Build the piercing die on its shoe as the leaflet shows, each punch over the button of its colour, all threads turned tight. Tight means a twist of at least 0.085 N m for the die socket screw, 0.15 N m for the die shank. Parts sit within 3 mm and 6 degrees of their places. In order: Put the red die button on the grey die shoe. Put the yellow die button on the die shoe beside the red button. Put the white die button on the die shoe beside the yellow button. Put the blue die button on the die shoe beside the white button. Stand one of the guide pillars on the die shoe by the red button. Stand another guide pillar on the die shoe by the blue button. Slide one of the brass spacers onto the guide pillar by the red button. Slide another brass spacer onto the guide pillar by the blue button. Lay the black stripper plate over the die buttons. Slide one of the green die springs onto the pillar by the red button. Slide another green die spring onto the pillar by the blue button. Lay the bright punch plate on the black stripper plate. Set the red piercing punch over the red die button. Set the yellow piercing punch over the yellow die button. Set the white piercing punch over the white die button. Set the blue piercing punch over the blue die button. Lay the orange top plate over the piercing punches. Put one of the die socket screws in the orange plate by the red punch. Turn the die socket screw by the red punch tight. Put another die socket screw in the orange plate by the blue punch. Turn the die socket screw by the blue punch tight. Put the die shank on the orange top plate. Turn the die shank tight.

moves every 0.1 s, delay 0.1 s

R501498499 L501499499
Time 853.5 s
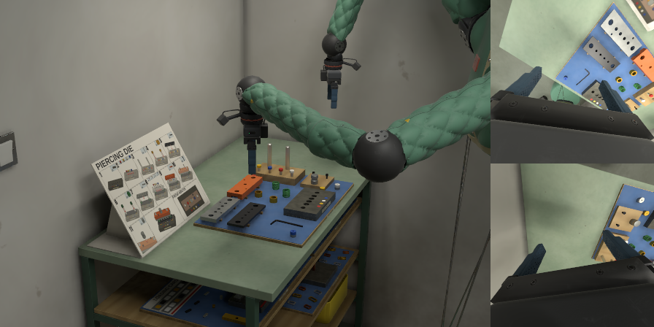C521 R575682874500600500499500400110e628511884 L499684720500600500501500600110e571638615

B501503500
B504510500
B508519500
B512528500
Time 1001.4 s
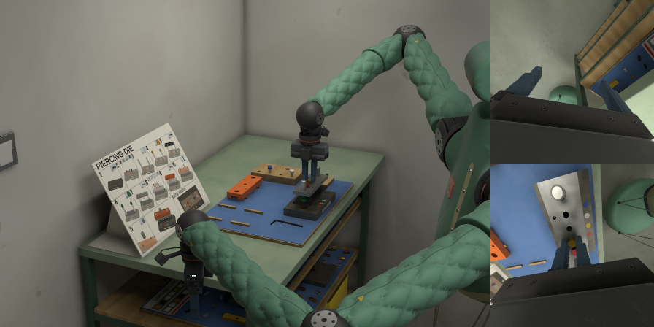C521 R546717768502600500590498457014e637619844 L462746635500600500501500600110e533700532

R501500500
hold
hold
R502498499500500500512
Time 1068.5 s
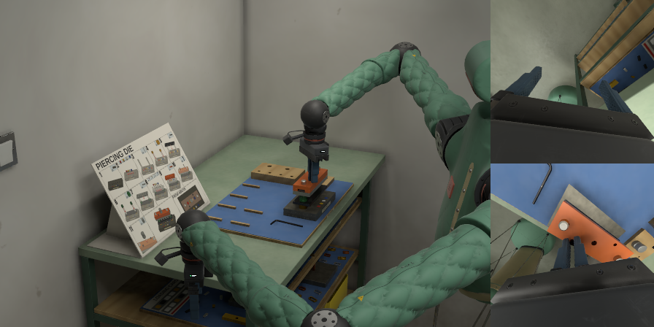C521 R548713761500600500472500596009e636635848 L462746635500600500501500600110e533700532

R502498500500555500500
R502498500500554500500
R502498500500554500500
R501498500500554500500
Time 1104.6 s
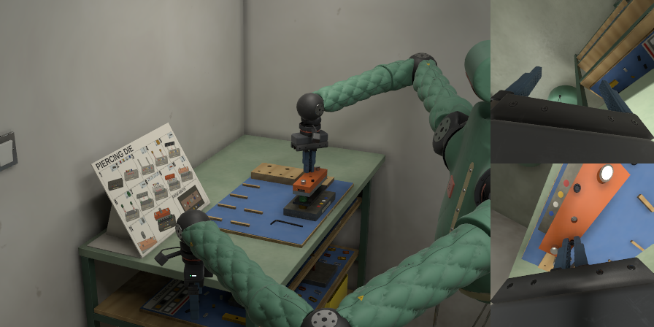C521 R546713781500600500402500483009e651645851 L462746635500600500501500600110e533700531

R501498499500555500500
R501498499500554500500e495512502
R501498499500535501510
R501498499500492500507
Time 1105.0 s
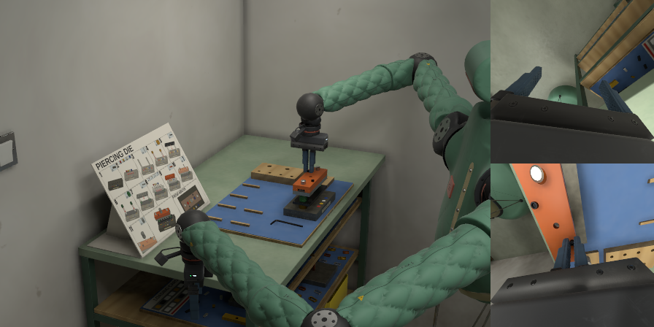C521 R546713781500600500413500550009e652645851 L462746636500600500501500600110e533700532

R501498499500459500500
R501498500500448500500
R502498500500445501500
R502498499500445500500
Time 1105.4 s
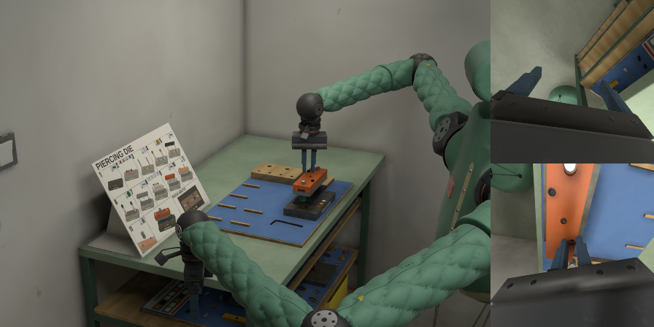C521 R546713782500600500400500494016e651645851 L462746635500600500501500600110e533700531

R502498499501446500500
R501499499500445500500
R501499500500445500500
R501498500500446500500
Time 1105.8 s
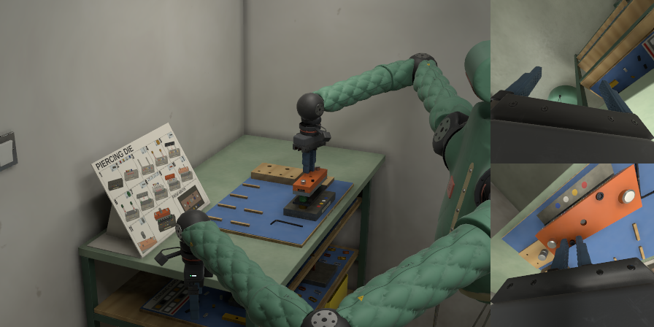C521 R546713782500600500443500418016e651645851 L462746635500600500501500600110e533700532

R501498499500445500500
R501498499500445500500
R501498499500445500500
R502498499500446500500
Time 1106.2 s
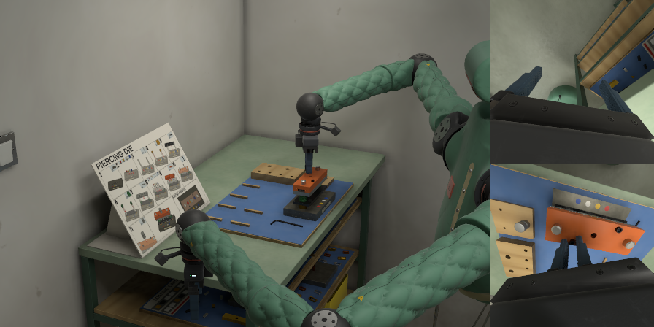C521 R546713782500600500520500402016e651645851 L462746635500600500501500600110e533700532

R502499499500445500500
R501499499500445501500
R501498499500446501500
R501498500501445500500
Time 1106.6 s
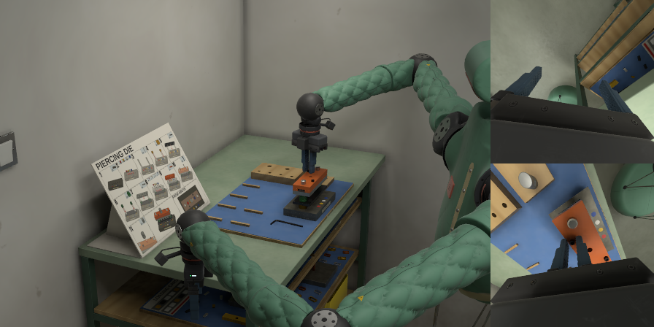C521 R546713781500600500584500446016e652645851 L462746635500600500501500600110e533700532

R502498500501445500500
R501499499500445500500
R501498499500445500500e494514502
R501499499500445500500
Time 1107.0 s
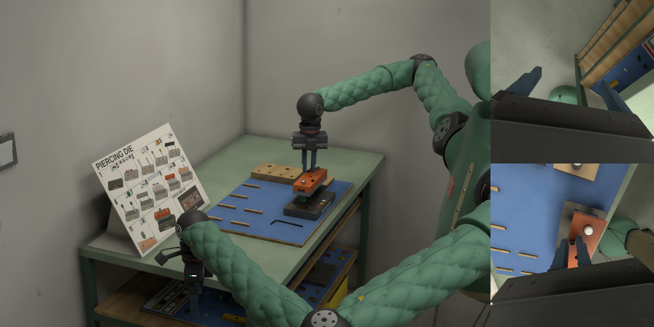C521 R546713781500600500597500524016e651646851 L462746635500600500501500600110e533700532

R501498499500446500500
R502498500500446500500
R502498500500446501500
R501498499500445501500
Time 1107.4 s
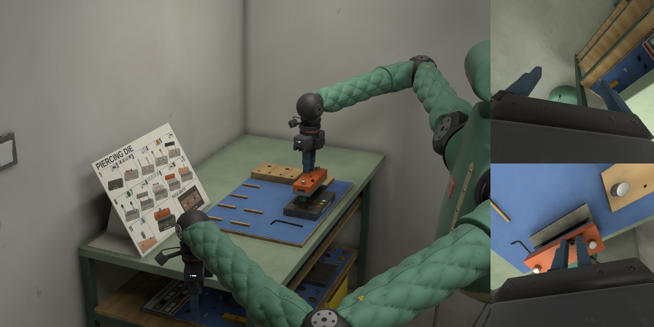C521 R546713782500600500550500587016e652646851 L462746636500600500501500600110e533700531

R501498499500446500500
R501499499500445500500
R501499499500447500500
R501498499500464500500
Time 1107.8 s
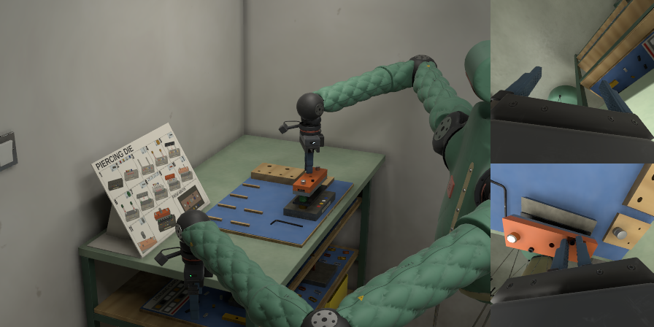C521 R546713781500600500482500598016e651647851 L462746635500600500501500600110e533700531

R501498500500485500500
hold
hold
R502499499500521500484
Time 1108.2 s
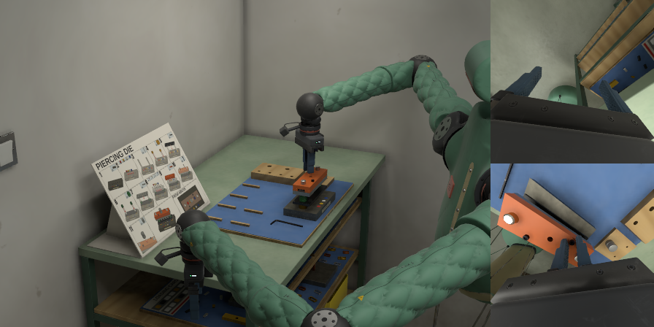C521 R546713782500600500460500592016e651647851 L462746635500600500501500600110e533700531

R502499499501542500500
R501498499501551501500
R501498499500552501500
R501498499500551500500
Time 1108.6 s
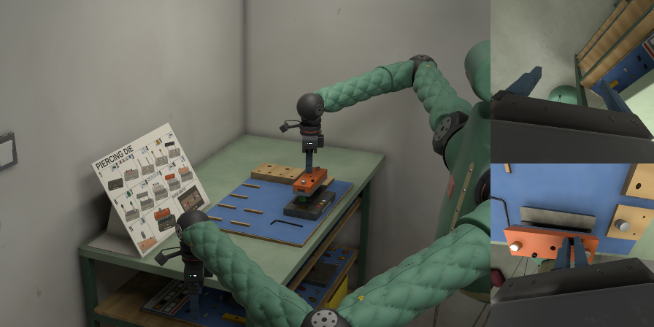C521 R546713782500600500517500599009e651646851 L462746636500600500501500600110e533700531

R501498499500552500500
R501498499500551500500e495512502
R501498499500551500500
R501498499500552500500
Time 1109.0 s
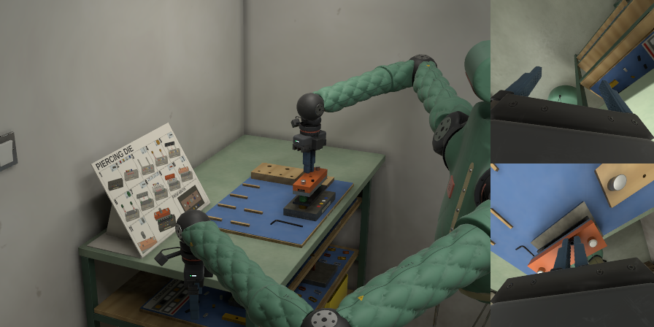C521 R546713781500600500586500551009e651647851 L462746635500600500501500600110e533700531

R501498499500551500500
R501498499500552500500
R501498499500551500500
R501498499500552500500
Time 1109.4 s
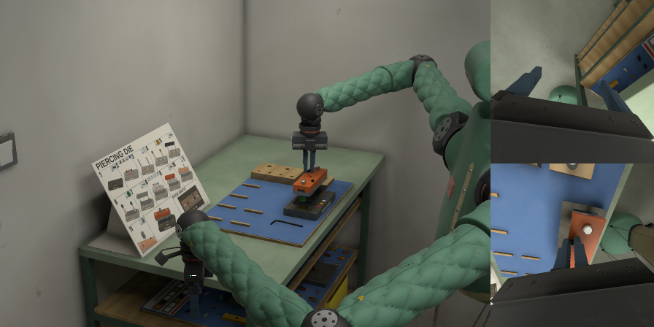C521 R546713781500600500598500479009e651646851 L462746636500600500501500600110e533700531

R501498499500552500500
R501498499500550500500
R501498499500551500500
R501498499500544500500
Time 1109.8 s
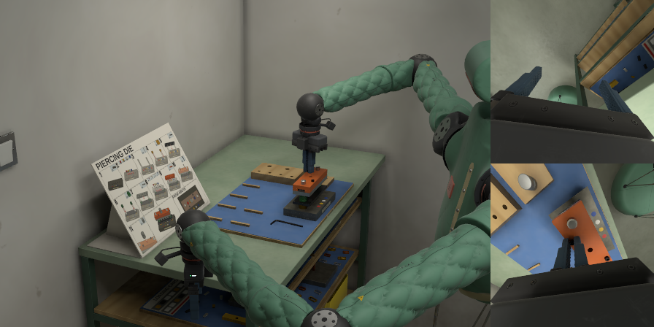C521 R546713781500600500557500418009e651646851 L462746636500600500501500600110e533700531

R501498499500538500500
R501498499500534500500
R501498499500533500500
R501498499500532500500
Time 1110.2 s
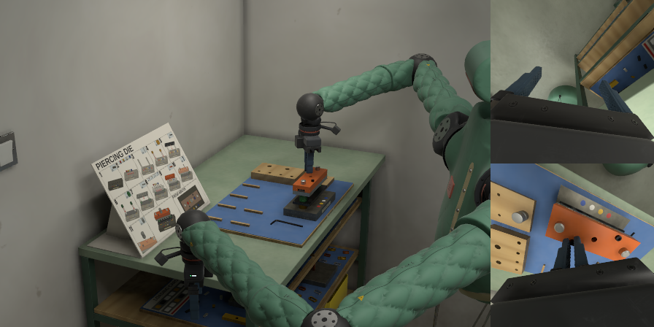C521 R546713782500600500507500400009e651645851 L462746635500600500501500600110e533700531

R501498499500533500500e495512502
R501498499500534500500
R502498499500532500500
R502498499500524501500
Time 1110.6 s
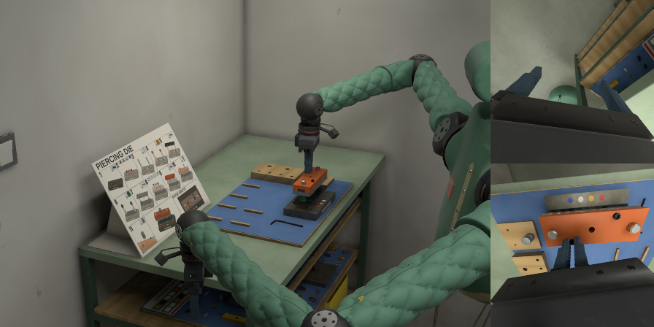C521 R546713782500600500460500408009e651646851 L462746636500600500501500600110e533700531

R502498499500516501500
R501498499500512500500
R501498499500511500500
R501498499500497500500
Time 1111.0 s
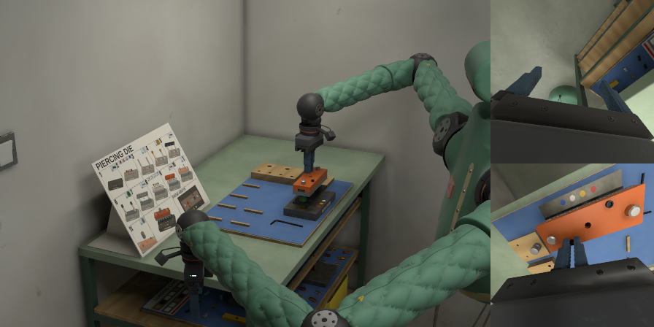C521 R546713782500600500442500419009e651645851 L462746635500600500501500600110e533700531

hold
hold
hold
hold
R502498499500508501500
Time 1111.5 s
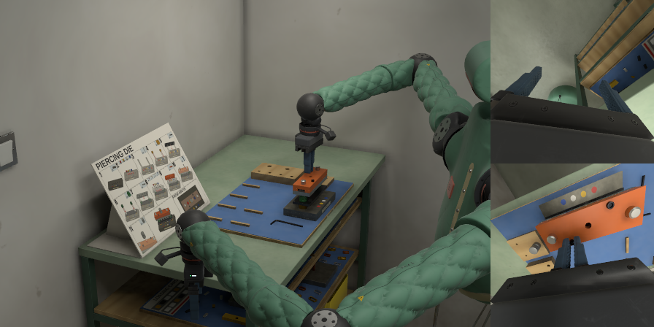C521 R546713782500600500447500415009e651645851 L462746635500600500501500600110e533700531

R502498499500518501500
R501498499500522500500
R501499499500523500500
R501498499500522500500
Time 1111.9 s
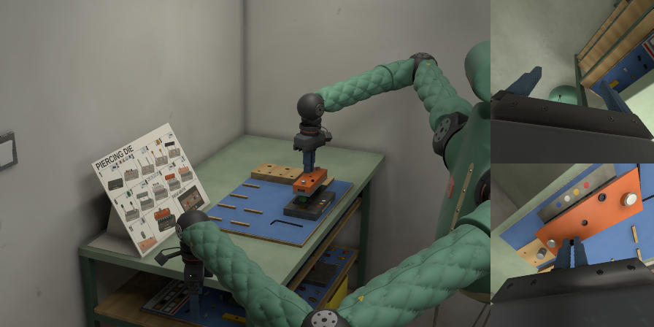C521 R546713782500600500426500433009e652645851 L462746635500600500501500600110e533700531

R501498499500523500500
R501498500500523500500
R501498499500523501500
R501498499500522501500
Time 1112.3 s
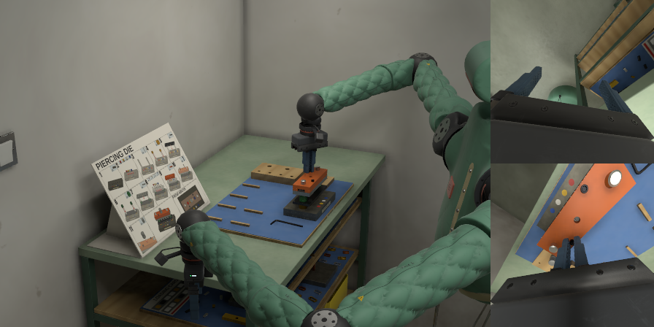C521 R546713782500600500410500457009e651645851 L462746635500600500501500600110e533700531

R501498499500522500500
R501499499499522500500
R501498499499522500500
R502498499500523500500
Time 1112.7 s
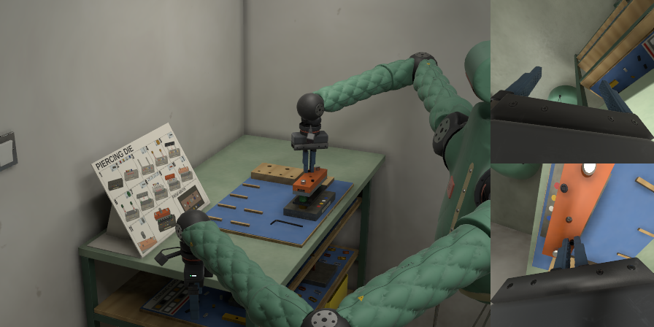C521 R546713781500600500400500493009e652644850 L462746635500600500501500600110e533700532

R501498499500522500500
R501498500500522501500
R501498500500522501500
R502498500501522500500
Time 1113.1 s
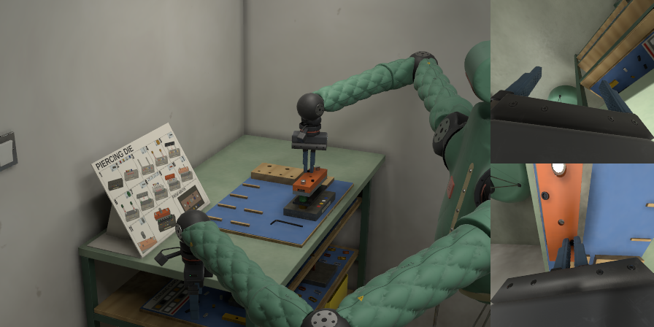C521 R546713781499600500403499525009e652643850 L462746635500600500501500600110e533700531

R501498499500522500500
R501499499500522500500
R501498499500521500500
R501498499500519500500
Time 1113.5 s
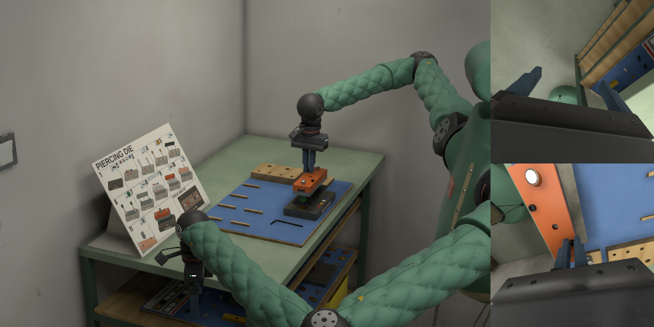C521 R546713781500600500416500555009e651643850 L462746636500600500501500600110e533700532

R501499500500515501500
R502499500500509501500
hold
hold
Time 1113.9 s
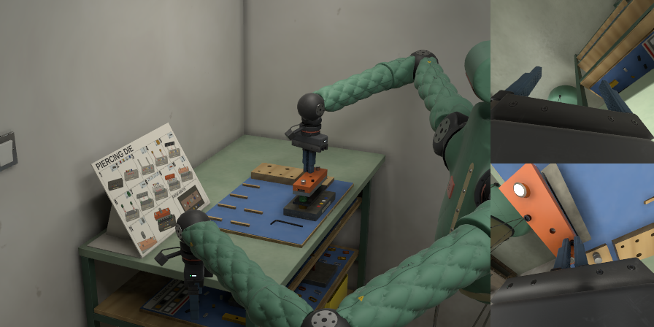C521 R546713781499600500425500566009e652642850 L462746635500600500501500600110e533700531

hold
R501498500501500500511
hold
R501498500500500500500
R502499499
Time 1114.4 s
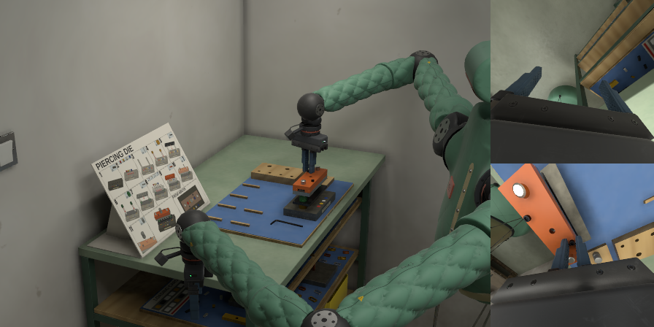C521 R546713782499600500425499566020e652643850 L462746636500600500501500600110e533700532

hold
hold
hold
R501493499
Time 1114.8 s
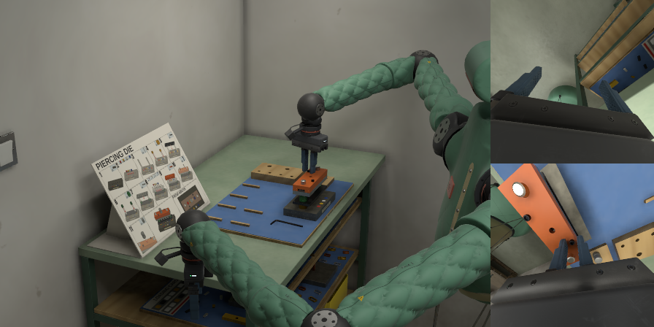C521 R546713782499600500425500566020e652642850 L462746635500600500501500600110e533700532

R501487499
R502479501
R503474504500497500503
R504478509500483500500e505499500
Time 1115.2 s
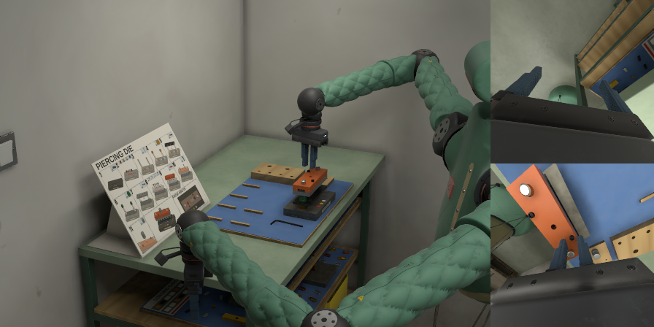C521 R546706782499600500424500565022e654640850 L462746636500600500501500600110e533700531

R505489513501466500500
R505497515501456500500
R504502515500451500504
R504504515500449500500
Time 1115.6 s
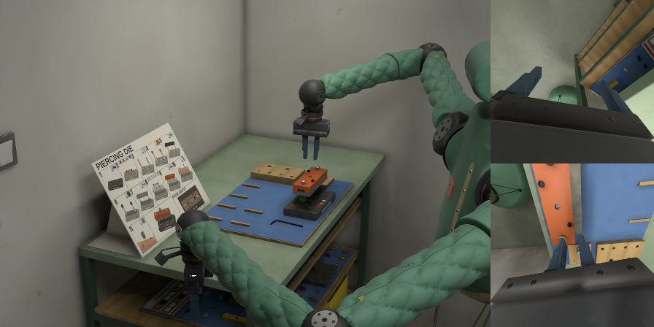C521 R548704788499600500401500513027e659634848 L462746635500600500501500600110e533700532

R505505514501448500500
R505504514501448500500
R505504514500448500505
R505505515500449500500
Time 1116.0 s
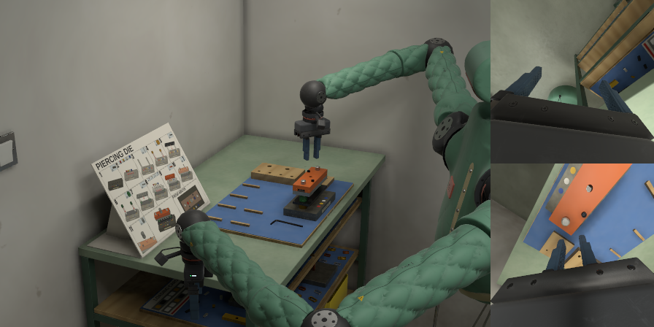C521 R550707795500600500420500440032e664630847 L462746635500600500501500600110e533700531

R505505514501449500500
R505504514501449500500
R504504514500449500500e501505501
R505504514500448500505e502506501
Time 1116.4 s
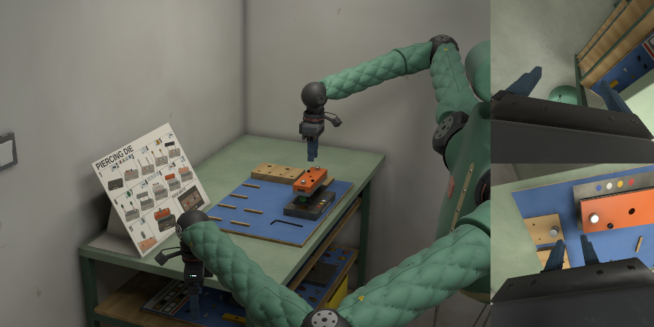C521 R551709801500600500473500404032e667628846 L462746636500600500501500600110e533700532

R505505514501449500500e501504501
R505505515501448500500e501504501
R504505513500449500500e501505502
R504507512500450500504e500506502
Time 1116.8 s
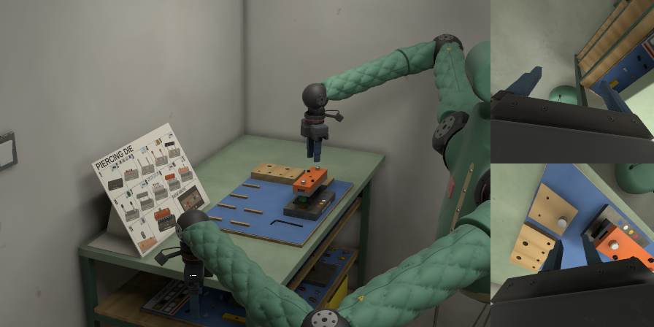C521 R553712807500600500547500412037e670628845 L462746635500600500501500600110e533700532

R504509512501452501500e499506502
R504513511501459501500
R504519508501478500500
R503522505500493500500
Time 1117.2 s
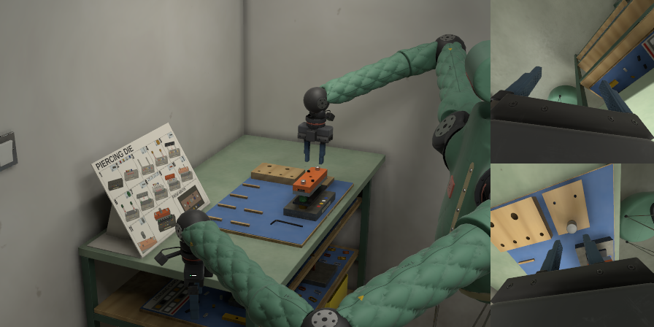C521 R554719812499600500590501457041e672628845 L462746635500600500501500600110e533700532

R501518502
R501510500
R501504499
hold
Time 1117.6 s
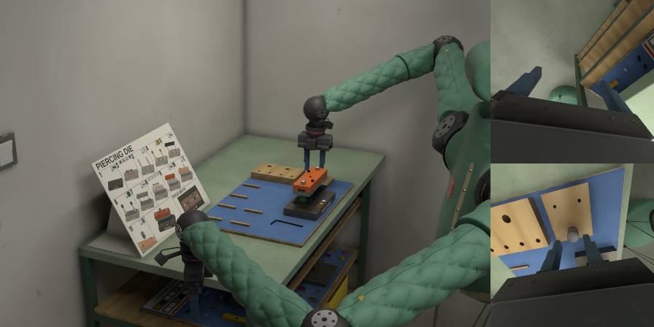C521 R554725813499600500591500458041e671629846 L462746636500600500501500600110e533700532

hold
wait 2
R502501499
R502505499
R502510499501501499500
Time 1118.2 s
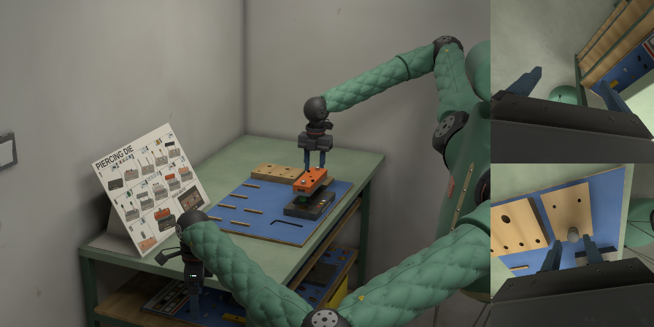C521 R554726813499600500591500458041e670629846 L462746635500600500501500600110e533700532

R502513499
R501511499500500500500
R501507500
R502503499
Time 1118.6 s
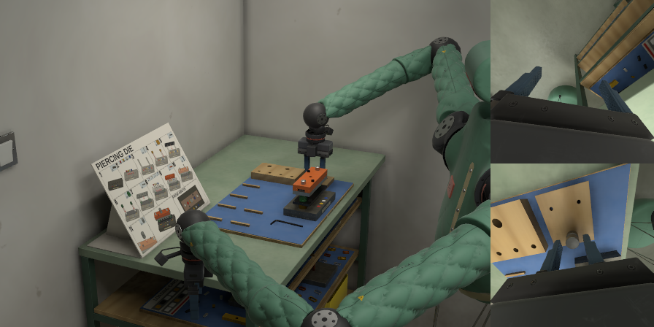C521 R555731813500600500590500457041e668631846 L462746636500600500501500600110e533700532

hold
R501498499
R500498500500500500460
hold
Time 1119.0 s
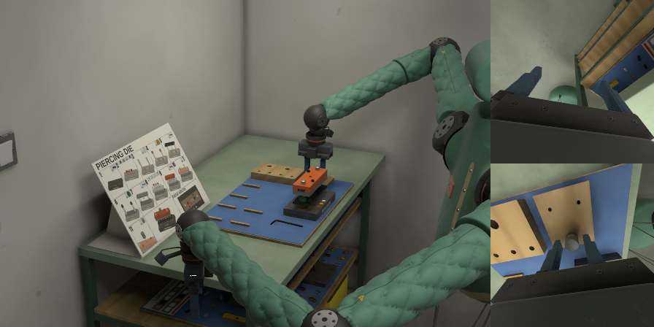C521 R555732813500600500590500457041e668631846 L462746635500600500501500600110e533700531

R501498499
hold
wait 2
R501493499
R501486499
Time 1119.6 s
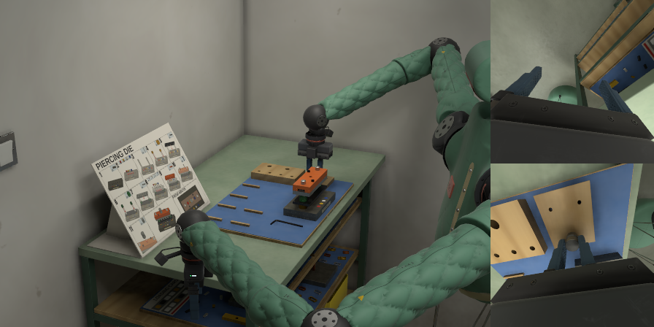C521 R555732813500600500590500457024e669630846 L462746635500600500501500600110e533700531

R501476499
R501466499
R501459496
R500457492501497500500
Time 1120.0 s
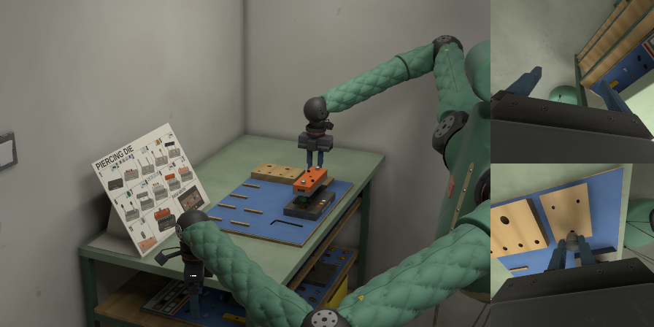C521 R555721813500600500590500457024e672627845 L462746635500600500501500600110e533700531

R498463485500480500500
R497472478500460500500e490518506
R496480473500451500500
R496482470500448500500
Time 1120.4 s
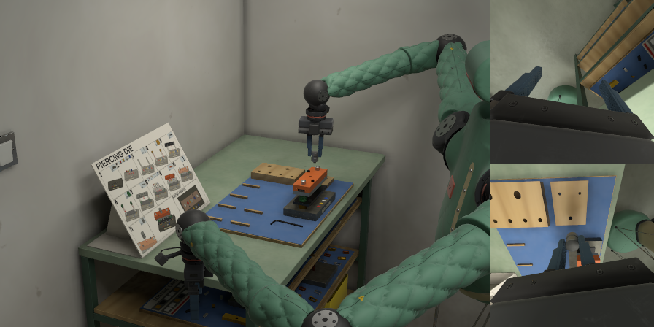C521 R553707806500600500600500495024e671631846 L462746635500600500501500600110e533701532

R496483470500448500500
R496483469500448500500
R496483469500448500500
R496483469500449500500
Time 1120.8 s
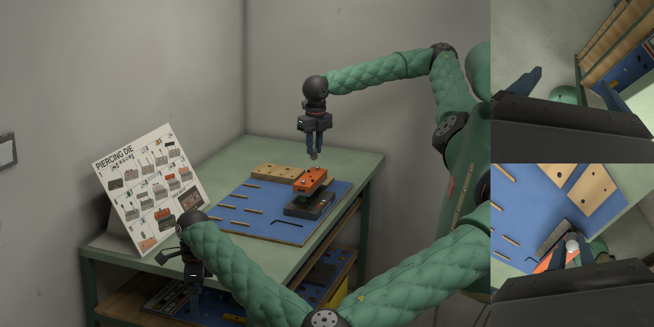C521 R551701793500600500575500566024e664639849 L462746635500600500501500600110e533700531

R496483469500449500500
R496483469500448500500
R496485469500448500500
R496488470500451499500
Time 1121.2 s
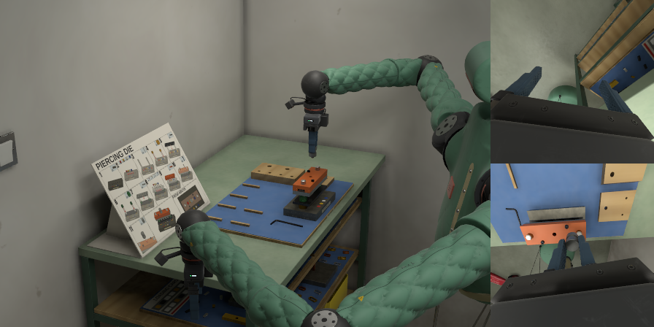C521 R549694781499600501509499600024e651652851 L462746635500600500501500600110e533700532

R497500476500465499500
R498514482500480500500
R500524490
R502526496500498500500
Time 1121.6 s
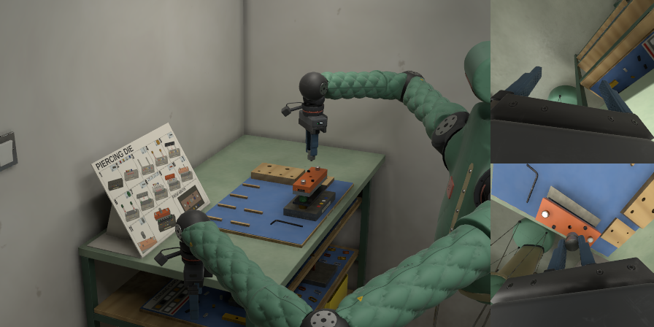C521 R547696772500600500466500594024e642661852 L462747636500600500501500600110e533700532

R502521499
R501513499
R500505499500500501500
hold
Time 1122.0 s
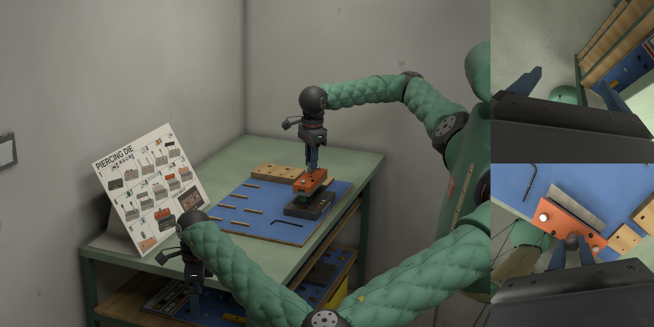C521 R547705771500600500464500593024e643661852 L462746635500600500501500600110e533700531

hold
hold
hold
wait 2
R502499500
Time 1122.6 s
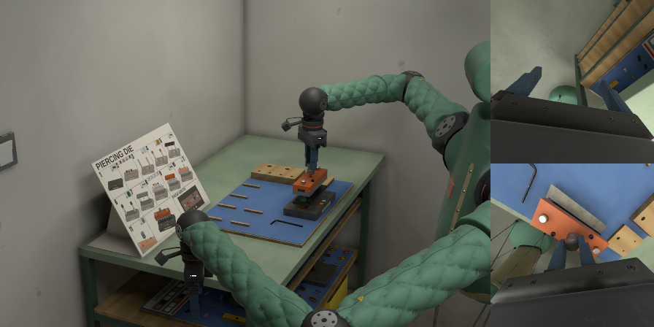C521 R547706771500600500464500593024e643661852 L462746635500600500501500600110e533700531

R502501500
R501502499
R501503499
R501502499
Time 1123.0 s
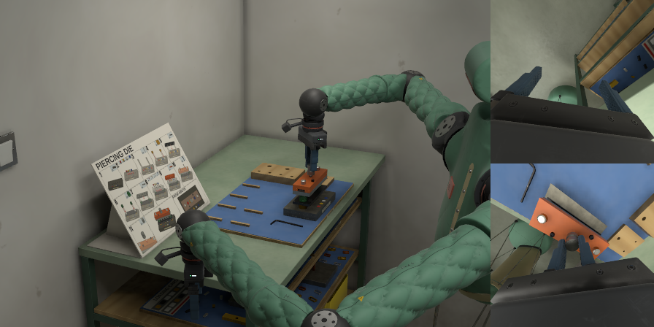C521 R547707771500600500464500593024e644660852 L462746635500600500501500600110e533700531

hold
R502500499500500500500
hold
hold
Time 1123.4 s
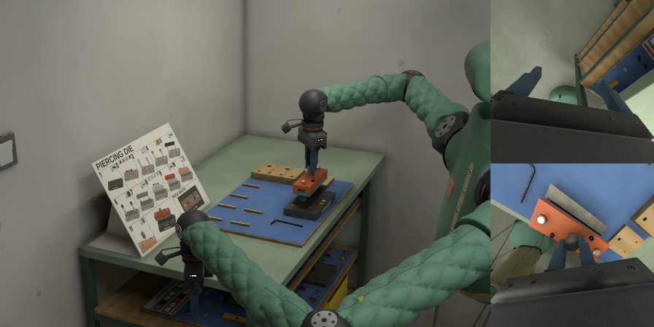C521 R547707771500600500464500593024e644660852 L462746635500600500501500600110e533700531

hold
R501499499500504500500
R501499499500523500500
R501499499500543500500
R502499499500554500500
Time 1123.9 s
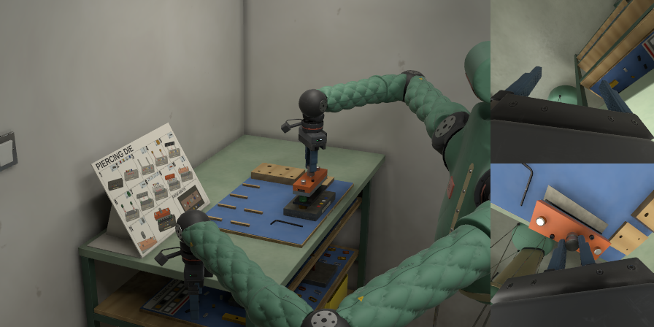C521 R547707771500600500486500599024e644660852 L462746636500600500501500600110e533700532

R502499499500555500500
R502499499500555500500
R501499499500555500500
R501499499500557500500
